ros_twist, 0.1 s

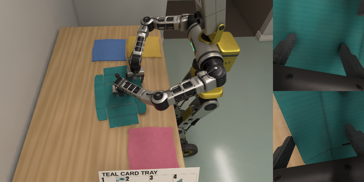R 432 -56 47, 4 0 -100, 99 11 4, 92. L 526 19 17, 0 -34 -94, -100 -1 0, 80. Base. Camera 484 865 1128, -4 -61 -79, -100 7 0

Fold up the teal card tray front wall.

right_twist: {linear: {x: 0.016, y: 0.002, z: 0.014}, angular: {x: 0.00, y: 0.00, z: 0.00}}
right_gripper: {position: 0.090}
left_twist: {linear: {x: 0.000, y: 0.000, z: 0.000}, angular: {x: 0.00, y: 0.00, z: 0.00}}
left_gripper: {position: 0.081}
cmd_vel: {linear: {x: 0.000, y: 0.000}, angular: {z: 0.00}}
